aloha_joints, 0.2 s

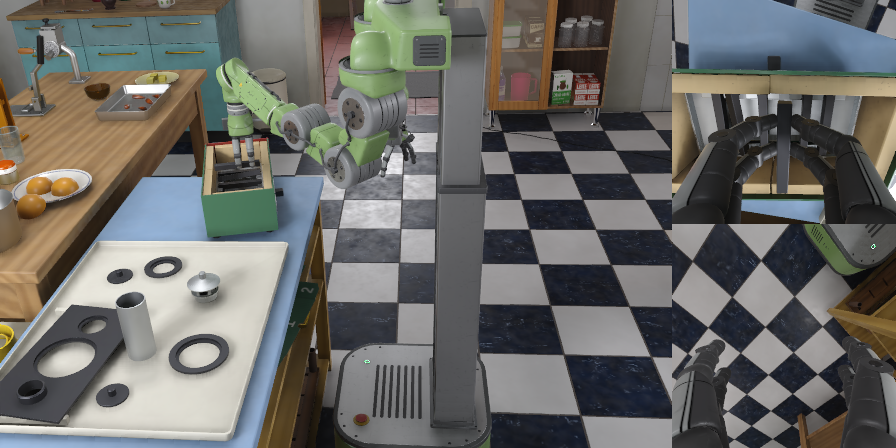R joints 92 -20 68 48 140 118 2, 64 -598 724, 0 0 -100, 69 72 0, 126, tips 18 -74 147, 18 74 147, -18 74 147, -18 -74 147. L joints -43 25 67 17 55 -141 21, 472 -173 933, -1 0 -100, -22 97 0, 10, tips 19 13 146, 18 -13 146, -18 -13 145, -18 13 145. Torso joints 641. Base. Camera -19 1634 1756, 12 -86 -49, -99 -10 -5
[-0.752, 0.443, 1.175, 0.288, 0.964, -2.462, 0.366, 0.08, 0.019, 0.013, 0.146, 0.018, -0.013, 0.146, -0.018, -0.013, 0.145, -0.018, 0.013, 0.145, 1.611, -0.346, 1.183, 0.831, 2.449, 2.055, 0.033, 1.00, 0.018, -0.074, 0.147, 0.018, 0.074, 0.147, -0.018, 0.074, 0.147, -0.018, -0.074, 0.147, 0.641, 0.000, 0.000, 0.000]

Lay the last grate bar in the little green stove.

[-0.754, 0.393, 1.102, 0.364, 0.895, -2.364, 0.298, 0.00, 0.019, 0.000, 0.139, 0.018, 0.007, 0.136, -0.018, 0.006, 0.136, -0.018, -0.007, 0.135, 1.612, -0.344, 1.181, 0.830, 2.450, 2.054, 0.032, 1.00, 0.018, -0.074, 0.147, 0.018, 0.074, 0.147, -0.018, 0.074, 0.147, -0.018, -0.074, 0.147, 0.641, 0.000, 0.000, 0.000]
